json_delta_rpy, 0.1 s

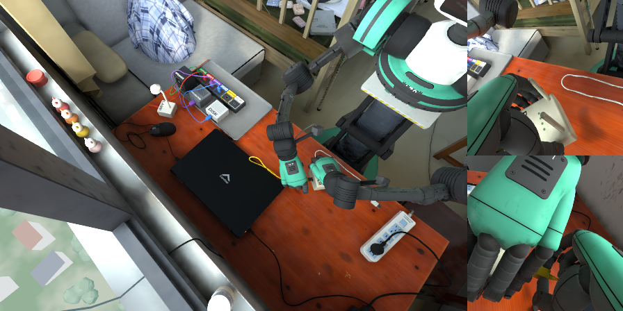R 560 -56 105, -24 22 -95, 60 80 4, 4, tips 18 33 107, 19 58 109, 6 46 62, -11 43 56, -22 42 51. L 497 -12 124, -10 9 -99, 61 79 1, 63, tips 15 -8 124, 20 -87 125, 3 -87 125, -13 -86 122, -28 -87 110. Base. Camera 878 -27 878, -26 -31 -91, -71 70 -3

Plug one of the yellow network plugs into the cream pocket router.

{"right": {"grip": 0.00}, "left": {"grip": 0.50}}
